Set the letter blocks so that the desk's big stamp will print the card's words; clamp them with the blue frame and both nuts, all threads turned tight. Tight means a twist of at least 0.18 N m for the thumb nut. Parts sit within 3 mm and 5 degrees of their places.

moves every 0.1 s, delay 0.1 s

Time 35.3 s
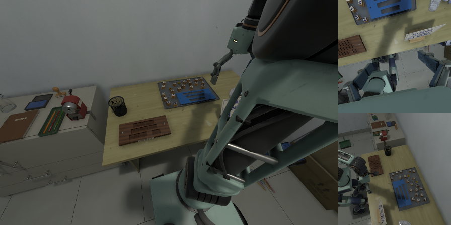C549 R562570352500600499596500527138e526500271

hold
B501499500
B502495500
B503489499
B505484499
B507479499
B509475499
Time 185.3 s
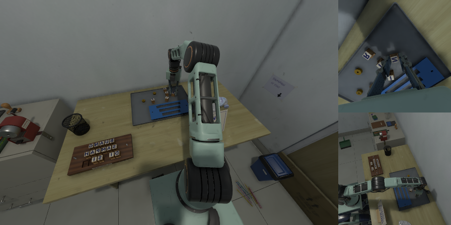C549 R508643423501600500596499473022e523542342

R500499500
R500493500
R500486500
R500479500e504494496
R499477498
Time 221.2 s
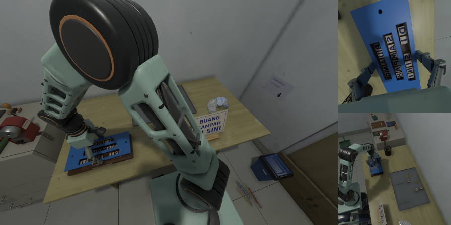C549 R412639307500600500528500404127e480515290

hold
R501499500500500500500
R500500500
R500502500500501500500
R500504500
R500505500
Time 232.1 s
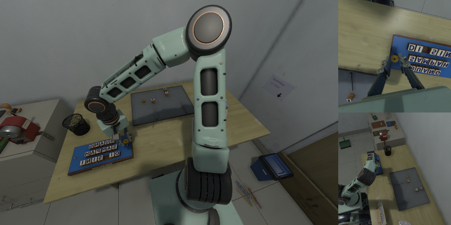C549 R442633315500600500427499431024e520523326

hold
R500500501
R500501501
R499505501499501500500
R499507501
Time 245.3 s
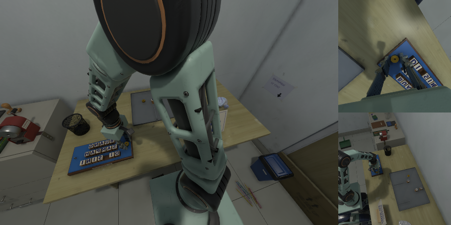C549 R442639316500600500494500400033e497506286

R500500500500449500500
R500500500500445500500
R500500500500445500500
R500500500500445500500
R500500500500445500500
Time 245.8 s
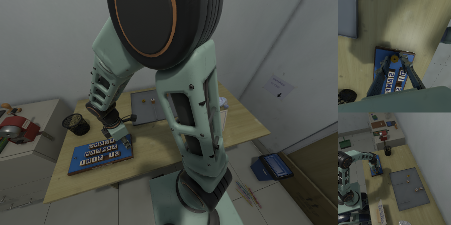C549 R442639315501600500581499441033e498507289

R500500500500445500500e506501510
R500500500500445500500
R500500500500445500500
R500500499500444500500
R500500500500444500500
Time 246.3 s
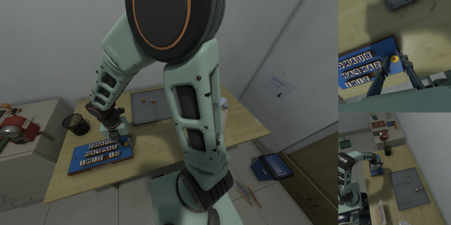C549 R442639315500600500592500539033e501507293

R500500500500445500500
R500500500500445500500e507504515
R500500500500445500500
R500500501500444500500
R500501500500444499500
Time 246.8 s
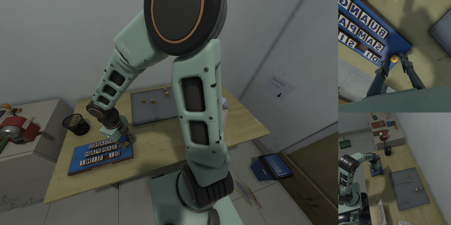C549 R442639315500600500514500599033e505509300

R500500500500445499500
R500500500499445500500
R500500500499445500500e511509520
R500500500500444500500
R500500500500445500500
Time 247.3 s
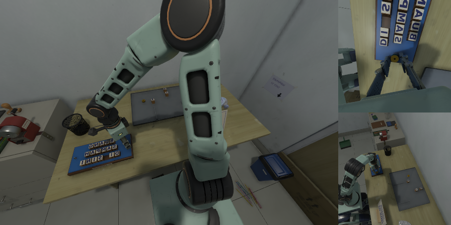C549 R442639315500600500422500562033e510513310

R500500500500445500500
R500501500500445500500e511515526
R500501500500446500500
R500500500500454500500
R500500500500464500500
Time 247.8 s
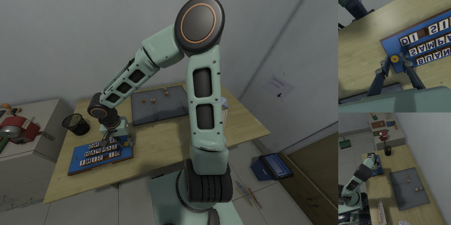C549 R442639315500600500405500470033e515521322

R500500499500480500500
hold
R500500500
hold
R500500500500500500467
hold
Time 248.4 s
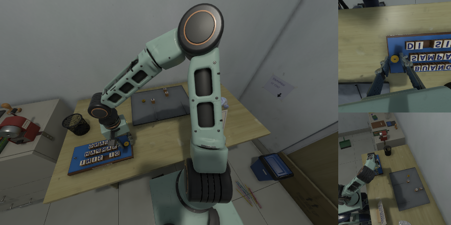C549 R442639315500600500412500453033e516522324

hold
hold
R500500500500502500500
R500500500499514500500
R500500500499528500500
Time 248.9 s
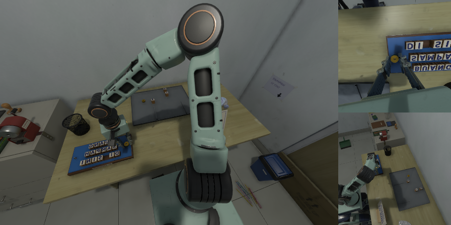C549 R442639315500600500410500456025e516522323

R500500500500541500500
R500500500501550500500
R500500500500554500500
R500500500500556500500
R500500500500555500500e491489479
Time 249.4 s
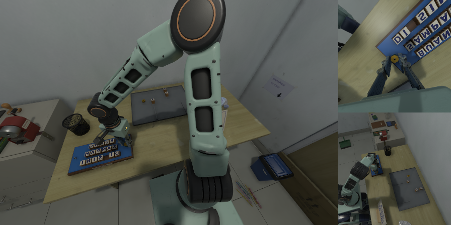C549 R442639315499600499408500539025e511514312

R500499500500555499500
R500499500500555499500
R500499500500556499500
R500499500500556499500
R500499500500556499500
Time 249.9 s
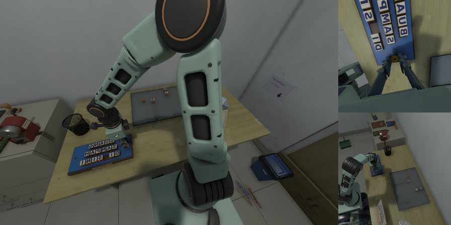C549 R442639315500600499487501599025e506510302

R500499500500555500500
R501499500500555500500
R500499500500555500500
R500499500500555499500
R500499500500555499500
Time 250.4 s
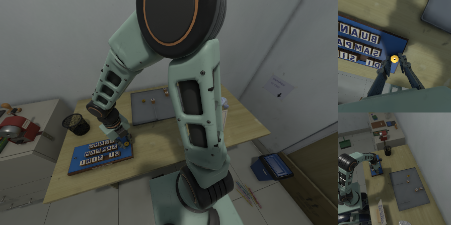C549 R442639315500600499578500562025e502508294

R500499500500555500500
R500499500500555500500
R500499500500556500500
R500499500500555500500
R500499500500555499500e497499494
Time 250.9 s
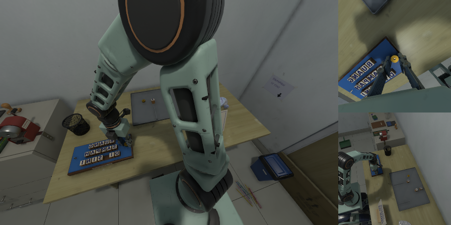C549 R442639315500600499594500465025e499507289

R500499500500556499500
R500499500500555500500
R500499500500555500500
R500499500500554499500
R500499500500546499500
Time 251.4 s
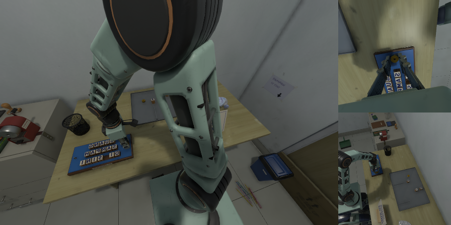C549 R442639315500600499518499402025e497506286

R500499500500536500500
R500499500500520500500
R500499500500507500500
hold
hold
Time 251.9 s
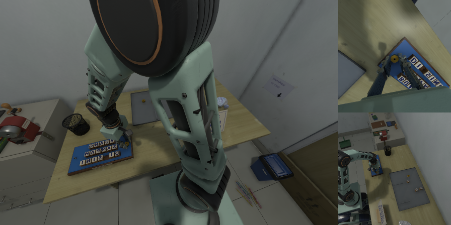C549 R442639315501600500474500403025e496506285

hold
hold
R500498500
hold
hold
R500498500500500500510
R500498500500500500508
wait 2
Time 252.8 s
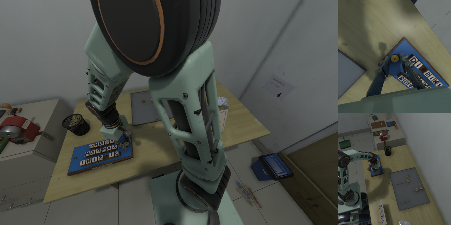C549 R442639316501600500474500403033e496506284

R501500500500493500500
R501500500500479500500
R500500500500465500500
R500501500500454500500
R500500500500447500500
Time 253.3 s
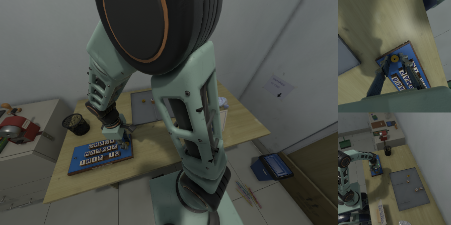C549 R442639315501600500521499402033e497506286

R500500500500445500500
R500500500500444500500e506501510
R500500500500445500500
R500500500500444500500
R500500500500445500500
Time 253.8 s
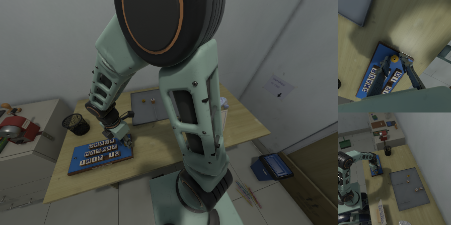C549 R442639315501600500595499469033e500507290

R500500500499445500500
R500500500499444500500
R500500500500444500500
R501500500500445500500e507502512
R501500500500445500500
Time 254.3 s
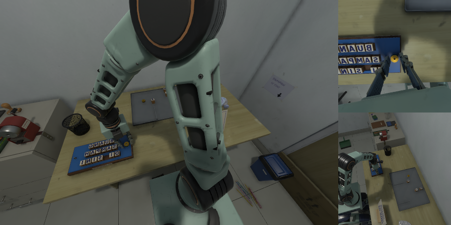C549 R442639315500600500576500566033e502508295

R500500500500445500500
R499500499500445500500
R500500500500444500500
R500501501499444500500
R500500500499445500500e510507519
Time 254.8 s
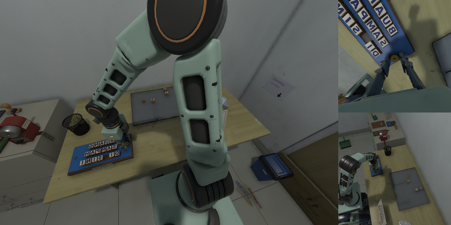C549 R442639315500600499482501598033e506510302

R500500500500445500500
R500500500500445501500
R500500500500445500500
R500500500500445500500e511512524
R500500500500445500500
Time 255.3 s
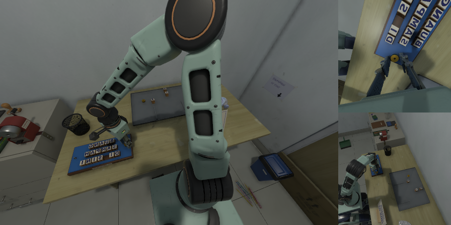C549 R442638315500600499406500535033e512515313

R500501500500445500500
R500501499500450500500
R500500500500459501500
R500500500500472500500
R500500500500488500500
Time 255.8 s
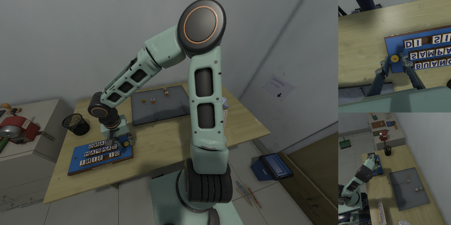C549 R442638315500600500411499455033e516521323

hold
R500500500500500500500
hold
R500500500
hold
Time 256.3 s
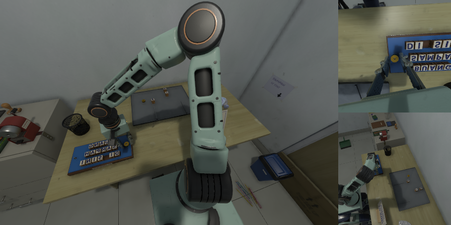C549 R442638315500600500412500453033e516522323

hold
R500501500
hold
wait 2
R500500500500500500467
hold
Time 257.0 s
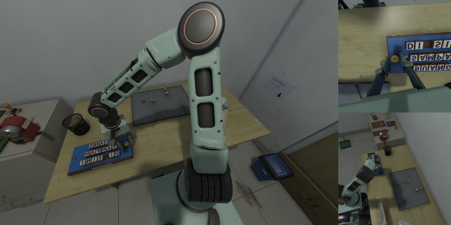C549 R442639315500600500412500453031e516522323

hold
hold
hold
hold
R501500500500507500500
R501500500500521500500
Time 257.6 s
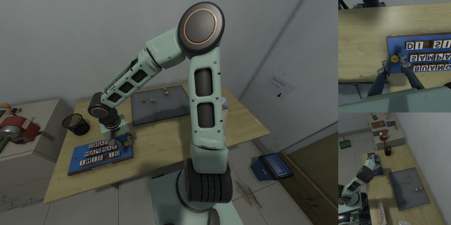C549 R442639315500600499411499454024e516521323

R501500500500535500500
R501500500500546500500
R501500500500554500500
R501500500500556499500e490487479
R501500500500556499500
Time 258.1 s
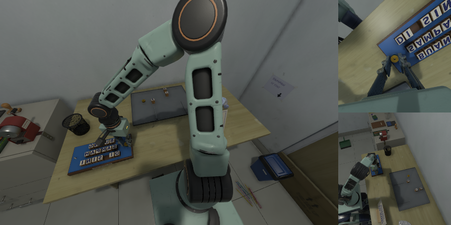C549 R442639315499600499404499529024e512514313

R501500500500556499500
R501500500500556499500
R501499500500556499500
R501499500500556499500
R501499500500555499500
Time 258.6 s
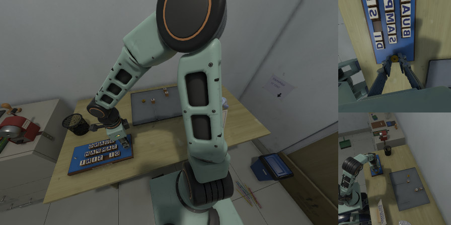C549 R442639315499600500476500597024e506510302

R501499500500555499500
R501499500499556500500
R501499500499556500500
R501499500500556499500
R501499500500556499500
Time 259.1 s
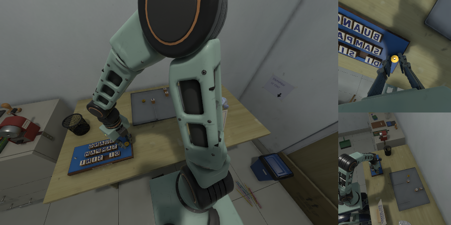C549 R442639315500600499571501570024e502508295

R501499500500556500500
R501499500500556500500
R501499500500556500500
R501499500500556500500
R501499500500555500500
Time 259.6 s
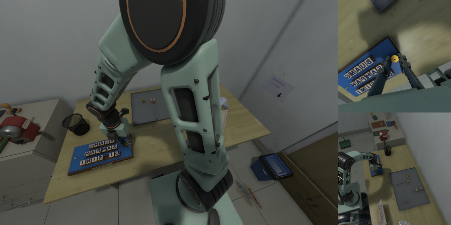C549 R442639315500600500597500475024e499507289

R500499500500556500500
R500499500499555500500
R500499500499555500500
R500499500500556499500e498500496
R500499500500551499500
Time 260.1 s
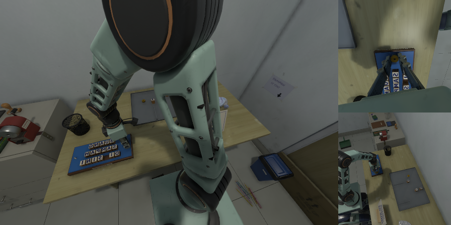C549 R442639315500600499528500404024e497506286

R500499500500542500500
R500499500500528500500
R500499500500513500500
hold
hold
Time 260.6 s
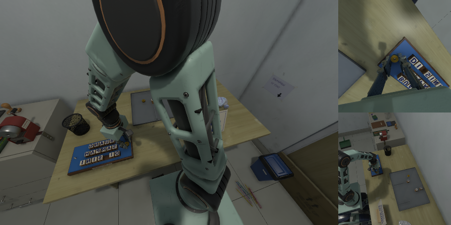C549 R442639315500600500474500403024e496506285

hold
hold
R500498500
hold
hold
R500498500500500500510
R500498500500500500509
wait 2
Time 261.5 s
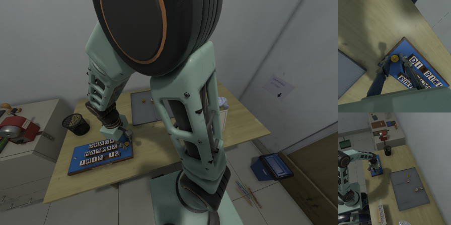C549 R442639316500600500474500403033e497506285

R500500500500493500500
R500500500500479500500
R500500500500465500500
R500501500500453500500
R500501500500447500500
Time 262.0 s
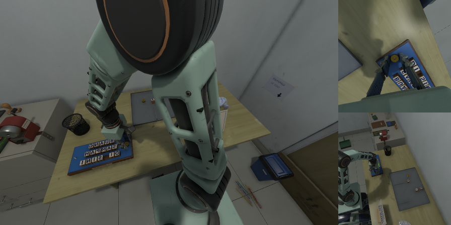C549 R442639315500600500512500401033e497506286

R500500500500445500500
R500499500500444500500
R500500500500445500500
R500500500500445500500
R500500500500444500500
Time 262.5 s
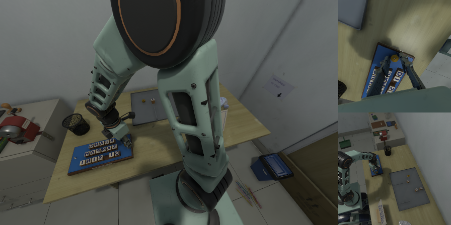C549 R442639315500600500591500459033e499507289

R501500500500444500500e506501511
R500500500500445500500
R500500500500445500500
R500500500500445500500
R500500500500444500500
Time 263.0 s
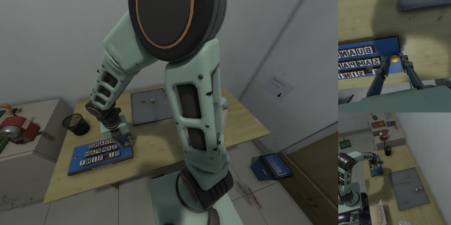C549 R442639315500600500582500557033e502508295

R500500500500444500500
R500500500500445500500e508504515
R500500500500445500500
R500501500500445500500
R500500500500444500500
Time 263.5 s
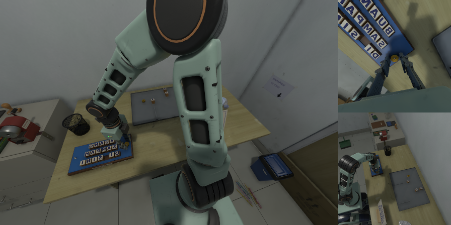C549 R442639315500600500493500600033e506510302

R500500500500444500500
R500500500500445500500
R500501500500445500500e511511522
R500500500500445500500
R500500500500445500500
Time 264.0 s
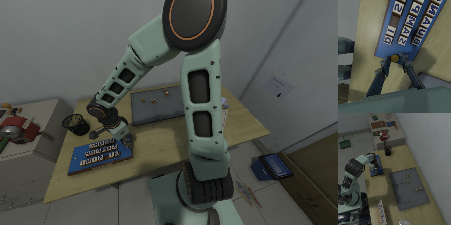C549 R442638315500600499410500544033e511514312

R500500500500445500500
R500500500500449500500
R500500500500458500500
R500500500500473500500
R500500500500487500500
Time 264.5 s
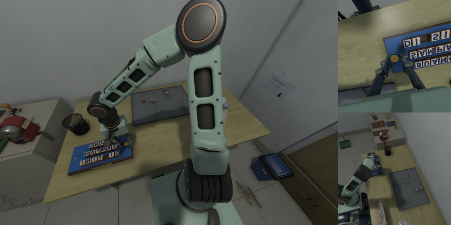C549 R442638315500600499409500458033e516521322

R500500500500497500500
hold
hold
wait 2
R501501500
hold
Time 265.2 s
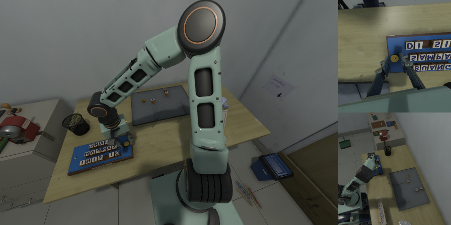C549 R442638315500600499412499453033e516521322

R500501500
hold
hold
R500500500500500500467
hold
hold
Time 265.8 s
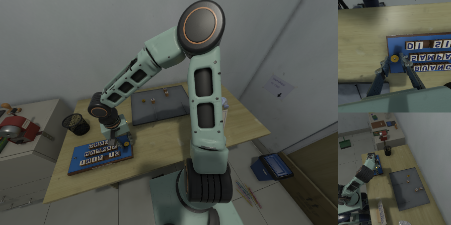C549 R442639315500600499412499453028e516521322

hold
R500500500500501500500
R500500500500507500500
R500500500500516500500
R500500500500530500500e496491489
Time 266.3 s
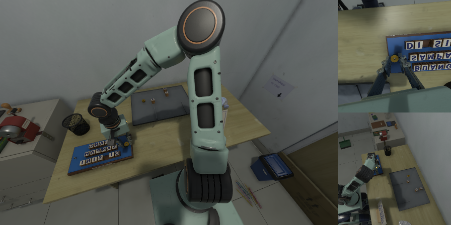C549 R442639315500600499408499460025e515520321

R500500500500542500500
R500500500500550500500
R500500500500554500500
R500500500500555500500
R500500500500555499500
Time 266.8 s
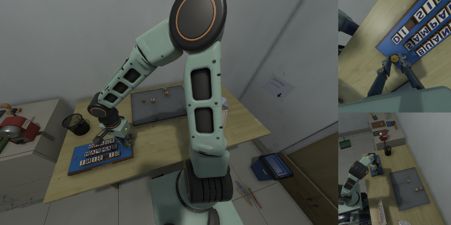C549 R442639315499600499410500543025e510513310

R500500500500556499500
R500500500500556499500
R500499500500556500500
R500499500500556500500
R500499500500555500500e494496488
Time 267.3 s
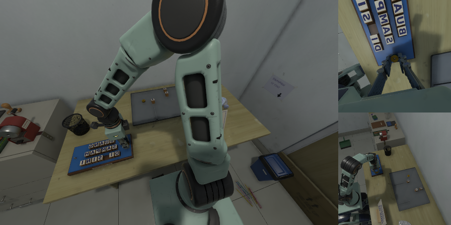C549 R442639315500600499491501600025e505509300

R500499500500555499500
R500499500500556499500
R500499500500556500500
R500499500500555500500
R500499500500555500500
